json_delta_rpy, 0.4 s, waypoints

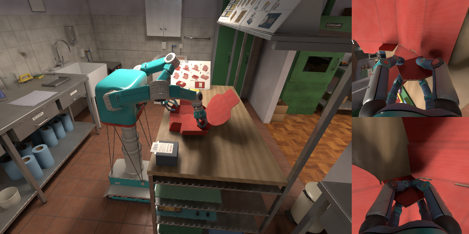R 585 -163 54, 32 -3 -95, -76 59 -27, 3, tips 0 -8 122, 6 0 123, 0 8 123, -7 0 122. L 376 62 62, 83 9 -55, -30 -76 -58, 36, tips 0 25 123, 25 0 123, 0 -25 124, -26 0 123. Base. Camera 479 -1111 688, -7 85 -52, 100 10 3

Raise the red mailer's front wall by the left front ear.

{"right": {"position": {"x": 0.4, "y": -0.2, "z": -2.5}, "rotation": {"roll": -0.2, "pitch": -0.1, "yaw": 0.1}, "grip": 0.00, "thumb": {"thumb_x": 0.0, "thumb_y": 22.0, "thumb_z": -15.0}, "index": {"index_x": -33.8, "index_y": 0.0, "index_z": -30.8}, "middle": {"middle_x": 1.0, "middle_y": -34.0, "middle_z": -29.0}, "ring": {"ring_x": 32.0, "ring_y": 0.0, "ring_z": -30.0}}, "left": {"position": {"x": 0.3, "y": -0.1, "z": -0.1}, "grip": 0.16, "thumb": {"thumb_x": 0.0, "thumb_y": -8.1, "thumb_z": 0.0}, "index": {"index_x": -8.9, "index_y": 0.0, "index_z": 0.0}, "middle": {"middle_x": 0.0, "middle_y": 9.4, "middle_z": 0.1}, "ring": {"ring_x": 8.9, "ring_y": 0.0, "ring_z": 0.0}}, "base": {"forward": 0.1, "left": 0.0, "turn_left": 0.0}}
